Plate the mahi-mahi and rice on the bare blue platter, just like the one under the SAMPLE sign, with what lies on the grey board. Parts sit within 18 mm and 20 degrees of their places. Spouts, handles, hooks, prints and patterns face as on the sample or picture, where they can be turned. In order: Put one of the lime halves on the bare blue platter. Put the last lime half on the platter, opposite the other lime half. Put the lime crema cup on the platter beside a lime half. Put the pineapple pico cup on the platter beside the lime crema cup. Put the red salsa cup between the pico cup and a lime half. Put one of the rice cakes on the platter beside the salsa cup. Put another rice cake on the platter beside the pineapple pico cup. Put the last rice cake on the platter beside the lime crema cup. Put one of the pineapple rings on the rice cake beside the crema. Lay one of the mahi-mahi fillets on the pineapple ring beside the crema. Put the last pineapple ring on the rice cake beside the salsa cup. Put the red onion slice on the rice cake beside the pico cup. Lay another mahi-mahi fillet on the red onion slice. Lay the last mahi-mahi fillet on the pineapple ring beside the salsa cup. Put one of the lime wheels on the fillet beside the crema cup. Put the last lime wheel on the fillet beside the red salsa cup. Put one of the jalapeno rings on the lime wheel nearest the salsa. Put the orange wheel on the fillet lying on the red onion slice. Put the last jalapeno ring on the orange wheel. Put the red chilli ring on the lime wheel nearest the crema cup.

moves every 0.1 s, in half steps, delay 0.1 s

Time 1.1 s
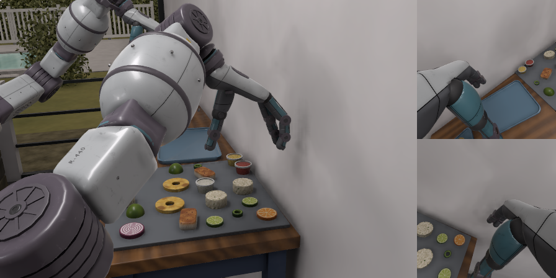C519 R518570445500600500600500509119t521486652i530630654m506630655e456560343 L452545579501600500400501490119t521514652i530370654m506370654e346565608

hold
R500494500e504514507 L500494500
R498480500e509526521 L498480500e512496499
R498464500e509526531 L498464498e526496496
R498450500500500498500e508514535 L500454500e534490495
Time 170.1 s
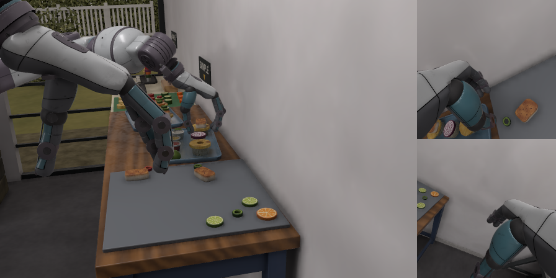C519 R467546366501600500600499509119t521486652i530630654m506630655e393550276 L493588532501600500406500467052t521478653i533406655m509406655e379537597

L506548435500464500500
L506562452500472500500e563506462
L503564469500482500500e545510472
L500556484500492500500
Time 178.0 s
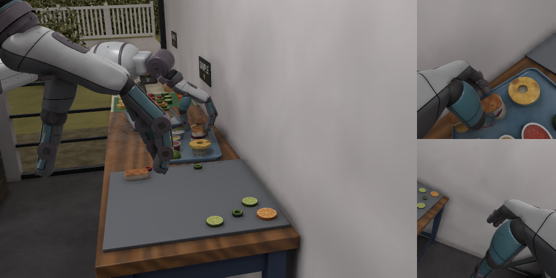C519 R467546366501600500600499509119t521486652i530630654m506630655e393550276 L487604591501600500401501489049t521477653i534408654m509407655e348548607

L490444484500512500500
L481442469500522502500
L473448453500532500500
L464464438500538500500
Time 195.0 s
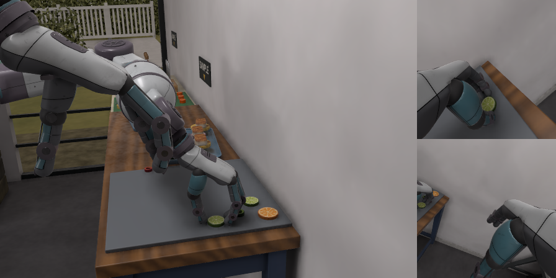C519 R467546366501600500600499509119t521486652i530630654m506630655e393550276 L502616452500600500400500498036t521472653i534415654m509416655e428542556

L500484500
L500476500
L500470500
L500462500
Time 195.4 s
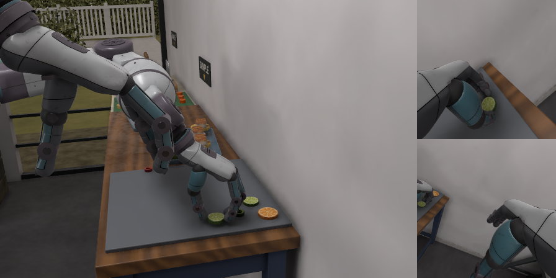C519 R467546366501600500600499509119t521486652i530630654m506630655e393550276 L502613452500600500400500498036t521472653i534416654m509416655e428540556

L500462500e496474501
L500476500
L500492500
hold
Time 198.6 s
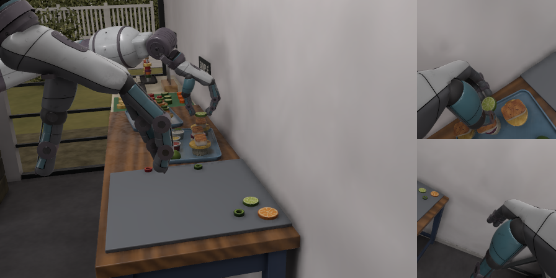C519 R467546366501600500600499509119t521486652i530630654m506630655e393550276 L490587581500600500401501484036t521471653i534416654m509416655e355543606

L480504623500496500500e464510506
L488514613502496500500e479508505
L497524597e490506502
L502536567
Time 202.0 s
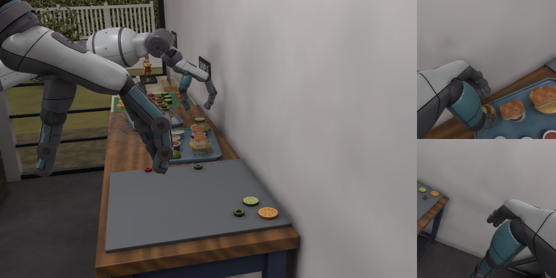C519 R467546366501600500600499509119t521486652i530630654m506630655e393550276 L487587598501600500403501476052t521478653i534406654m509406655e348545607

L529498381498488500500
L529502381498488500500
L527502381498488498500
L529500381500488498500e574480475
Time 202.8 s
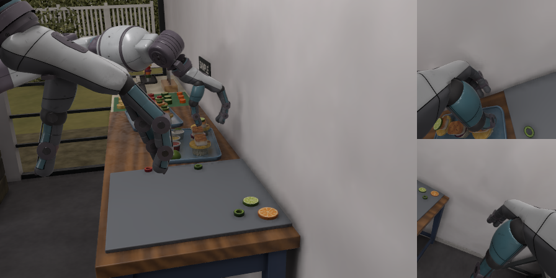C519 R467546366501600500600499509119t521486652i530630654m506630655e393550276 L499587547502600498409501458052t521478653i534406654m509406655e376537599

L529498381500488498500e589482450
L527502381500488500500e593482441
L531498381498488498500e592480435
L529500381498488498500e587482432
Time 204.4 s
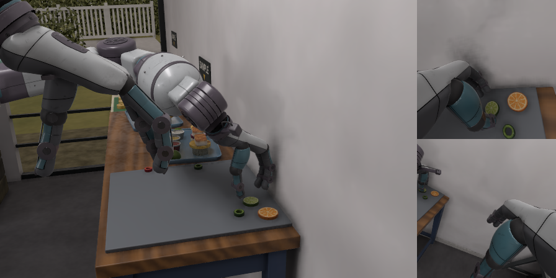C519 R467546366501600500600499509119t521486652i530630654m506630655e393550276 L524609474505600495424500434052t521478653i534406654m509406655e432540550

hold
hold
hold
L500504502
L503508505
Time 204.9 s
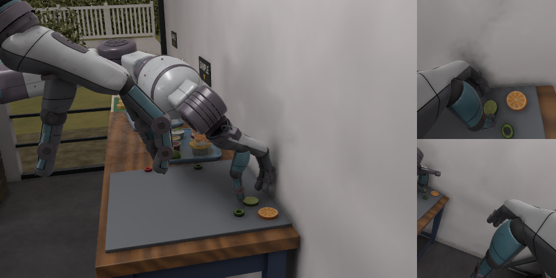C519 R467546366501600500600499509119t521486652i530630654m506630655e393550276 L524611474505600495424501435052t521478653i534406654m509406655e432541551

L504510507
L503510505
L503510503
L502508502
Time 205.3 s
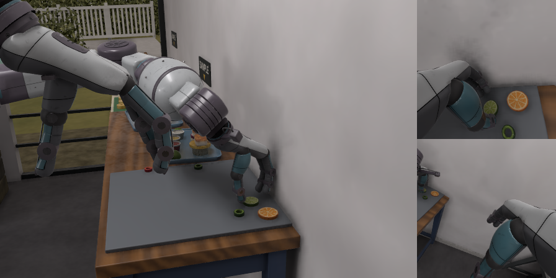C519 R467546366501600500600499509119t521486652i530630654m506630655e393550276 L525612475505600495424500435052t521478653i534406654m509406655e432542551

L500508500e500500500
L500508500e500500500
L500508500
L500510500
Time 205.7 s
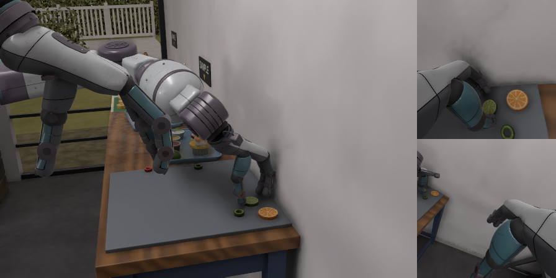C519 R467546366501600500600499509119t521486652i530630654m506630655e393550276 L525614476505600495424501435052t521478653i534406654m509406655e432542551

L500508500
L500504500
L500500500
hold
hold
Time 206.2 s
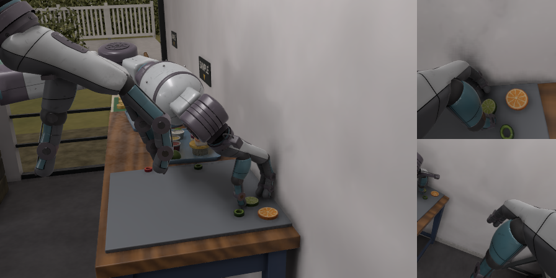C519 R467546366501600500600499509119t521486652i530630654m506630655e393550276 L525615476505600495424501435052t521478653i534406654m509406655e432543551

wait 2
Lm499499500
L500502500
L500506500
L500510500t500497500i500502500m500503500
Lt500494500i500506500m500507500
Lt500495500i500509500m501509500
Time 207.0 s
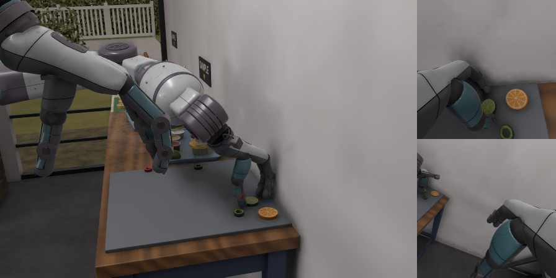C519 R467546366501600500600499509119t521486652i530630654m506630655e393550276 L525616476505600496424501435050t521478653i534407654m509407654e432543551

Lt500496500i500504500m500504500
Lt500496500i500504500m500504500
hold
Lt500495500
Lt500495500
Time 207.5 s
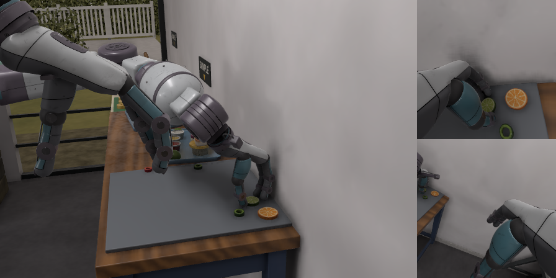C519 R467546366501600500600499509119t521486652i530630654m506630655e393550276 L525616476505600495424500435039t521474653i534415654m509415654e432544551

Lt500498500m500499501
Lm500500501
Lt500498499i500501500m500501500
hold
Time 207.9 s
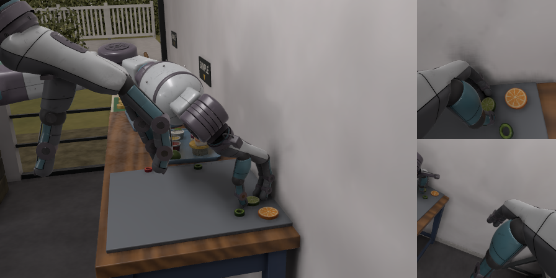C519 R467546366501600500600499509119t521486652i530630654m506630655e393550276 L525616476505600495424500435037t521473653i534415654m509416654e432544551

Lt500498500
hold
hold
L500502500
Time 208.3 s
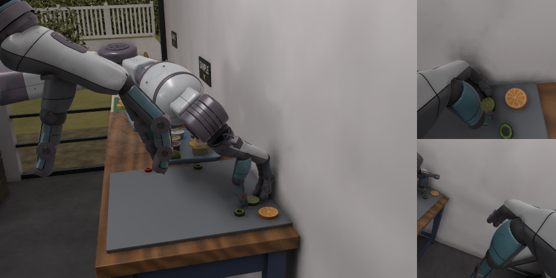C519 R467546366501600500600499509119t521486652i530630654m506630655e393550276 L525616476505600495424501435036t521472653i534416654m509416654e432544551

L500496500
L500490500
L500482500i500501500
L500476500
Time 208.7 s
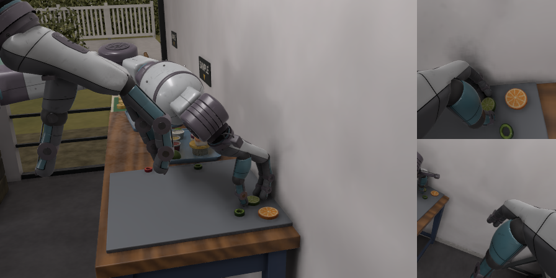C519 R467546366501600500600499509119t521486652i530630654m506630655e393550276 L525615476505600495424500435035t521472653i534416654m509416654e432543551

L500470500
L500464502t500498500m500502500
L500462500e496474501
L500476500e498484500
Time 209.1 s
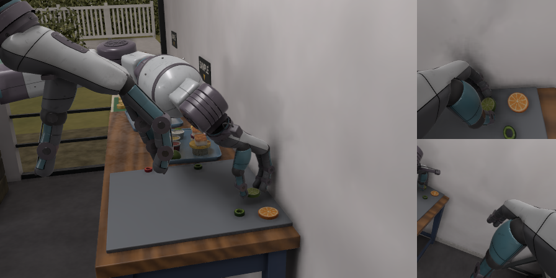C519 R467546366501600500600499509119t521486652i530630654m506630655e393550276 L525609476505600495424501435035t521472653i534417654m509416654e431541551

Li500501500e500496500
Re500500500
Lt500498499i500499500m501500500
Lt500498500i500498500m500499500
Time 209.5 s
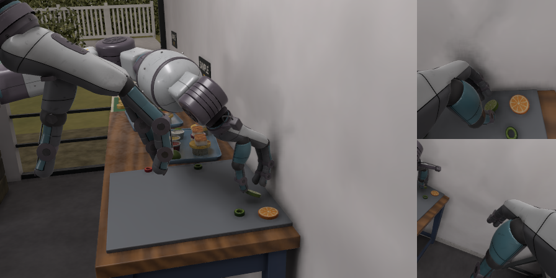C519 R467546366501600500600499509119t521486652i530630654m506630655e393550276 L525606476505600495424501435032t521470654i534418654m509417654e431539551

hold
Lm500499500
hold
Li500499500m500499500
Lt500504500i500496500m500496500
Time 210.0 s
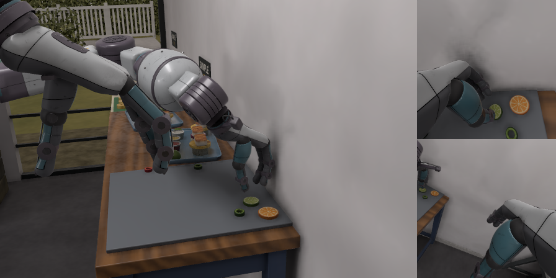C519 R467546366501600500600499509119t521486652i530630654m506630655e392549276 L525606476505600495424501435032t522468653i534416654m509416654e431538551

L500500498t500507500i500493500m500493500
Lt500509500i500491500m500491500
hold
hold
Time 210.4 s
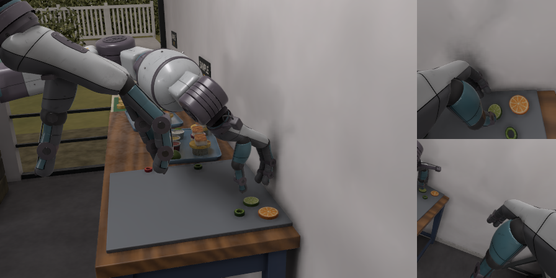C519 R467546366501600500600499509119t521486652i530630654m506630655e392549276 L525606475505600495424501435048t521476654i534408654m509407654e431538551

hold
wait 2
L498502500500496500500
L498504498502488502500
L499506496503480503500
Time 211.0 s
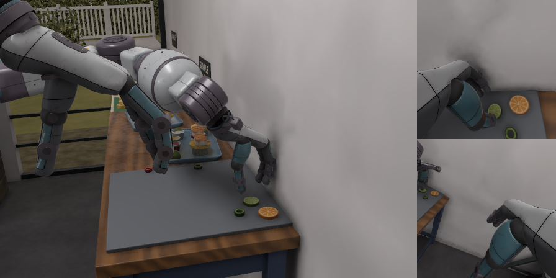C519 R467546366501600500600499509119t521486652i530630654m506630655e392549276 L525606476505600495426501433052t521478653i534406654m509406654e431538551

L501508496505474503500
L501510496505470505500
L502512498505470505500e522500458
L500510498503474503500
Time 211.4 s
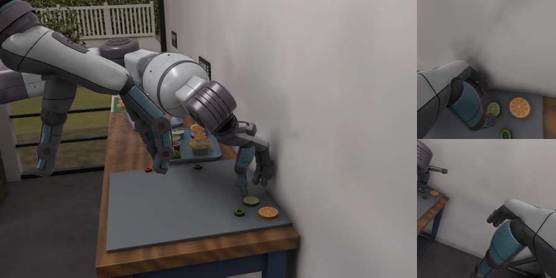C519 R467546366501600500600499509119t521486652i530630654m506630655e393549276 L525608475502600499440500420052t521478653i534406654m509406654e435539544

L500510498503480503500
L500508500502488502500
L500508500
L500506500
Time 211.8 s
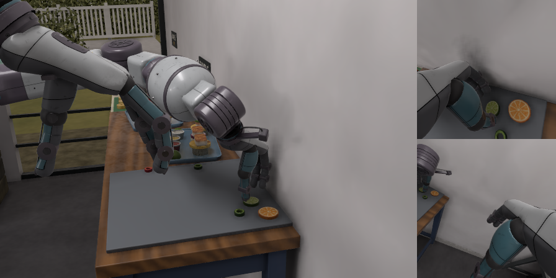C519 R467546366501600500600499509119t521486652i530630654m506630655e393549276 L525610475501600500451501413052t521478653i534406654m509406654e438540539

L500504500
L500502500
L500502500
hold
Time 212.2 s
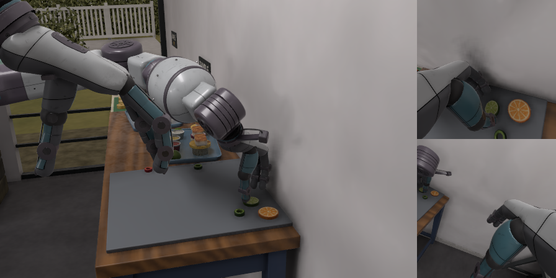C519 R467546366501600500600499509119t521486652i530630654m506630655e392549276 L525611475501600501451501413052t521478653i534406654m509406654e438541539

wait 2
L500502500
L500506500
L500510500
L500510500
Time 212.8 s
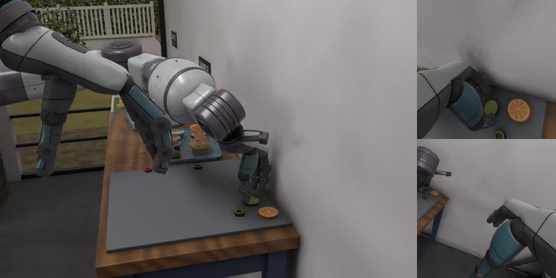C519 R467546366501600500600499509119t521486652i530630654m506630655e392549276 L525612475501600501451501413052t521478653i534406654m509406654e438541539

L500510500
L500510500
L500510500
L500508500
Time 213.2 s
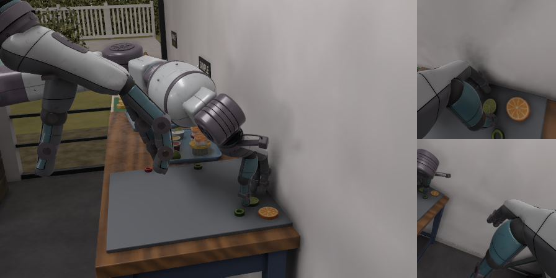C519 R467546366501600500600499509119t521486652i530630654m506630655e392549276 L524614475501600501451501413052t521478653i534406654m509406654e439543538

L500508500
L500510500
L500508500
L500506500
